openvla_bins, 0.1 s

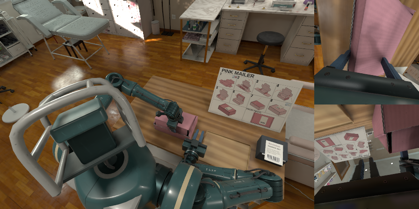R 225 149 858, 45 -66 60, -89 -27 37, 16. L 118 111 957, 24 42 88, 40 -86 30, 90. Base. Camera 897, -10 -66 -74

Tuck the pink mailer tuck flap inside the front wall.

128 128 128 128 128 128 38 126 130 127 126 127 128 237 128 128 128
